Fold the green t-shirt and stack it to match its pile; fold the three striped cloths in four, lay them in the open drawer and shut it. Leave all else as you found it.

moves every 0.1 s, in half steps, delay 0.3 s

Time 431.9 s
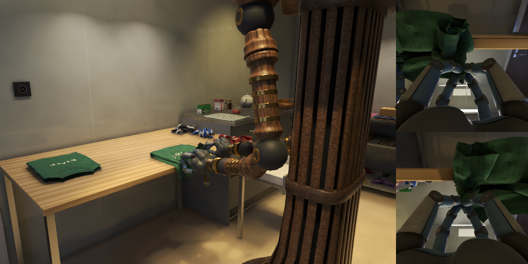C514 R514621644430521568440431460005t500486674i512502670m502510672r490497672e653571557 L483622603429511569456571444009t500516674i513502672m501487672r487502672e558571463

R505508496493500495500 L506510495498500496500
R506508495492500494500 L506512495496500495500
R506506495495500494500 L506510495
R503504495498500496500 L505506496498500499500
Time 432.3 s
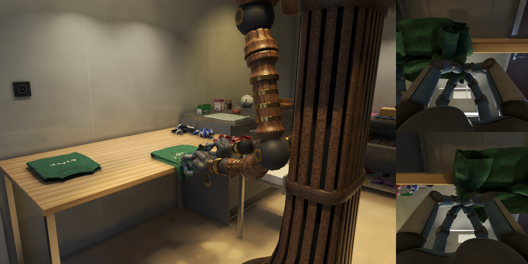C514 R515623643431528567436433463005t500486674i512502670m502510672r490497672e652570553 L484625602429514569457570442008t500516674i513502672m501487672r487502672e559571463

hold
hold
hold
L501498498
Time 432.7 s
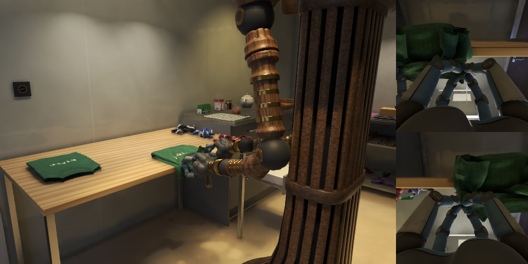C514 R516625642433534566434434466005t500486674i512502670m502510672r490497672e653570553 L485628601430517569459570441008t500516674i513502672m501487672r487502672e560571462

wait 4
R506502502504502505500 L502502497503500502500
R508504499509502509500t500517488i479498486m498475481r525503481 L502504497505500506500t500480487i474498481m499527480r528498480
R509510491509500509500t500515490i482498488m498477484r523503484 L505506496505500506500t500482488i476498483m499525482r526498482
R507514490510500510500t500505496i493498496m498491493r509503493 L503506495507500507500t500493495i489498493m499511492r512498492
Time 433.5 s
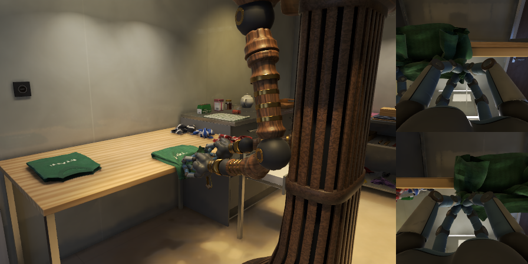C514 R516625642433533566434433466005t500486674i512502670m502510672r490497672e653570553 L485628601429517569459570441008t500516674i513502672m501487672r487502672e560571462

R508510489511498513500t500493502i507499505m498508503r492503503e517504532 L507506493507500507500t500506501i506498503m499494502r494498502
R513506485509498511500t500482504i521499508m498522506r477504506 L514504490t500518504i521498507m499479506r479498506
R522504479507500507500t500474504i530499508m498531506r468503506 L517502483t500527505i531498507m500470507r469498507
R527498472503500502500t500473503i530499505m499531504r469501504 L522494479497500498500t500525503i530500505m500470505r470500505
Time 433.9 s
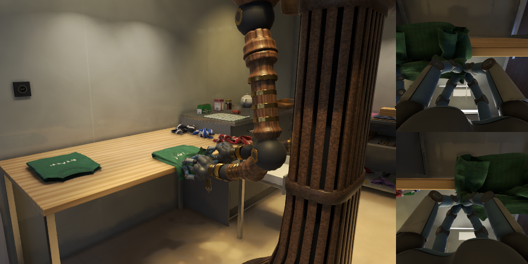C514 R517627641431523568439432461007t500484674i513501671m502511673r489497673e653570553 L485629600429510570455570445010t500516675i513502672m500487673r487502673e557571463

R528494471498500499500t500485501i517500501m499518501r482500501 L526490477496500495500t500513501i517500502m500483502r483500502
R530492472t500495500i507500500m500507500r493500500 L526488474495500494500i506500500m500494500r494500500e530488472
R530492472498500499500t500501500i501500500m500501500r499500500 L525488476493500495500
R531492470498500499500 L525490476495500497500
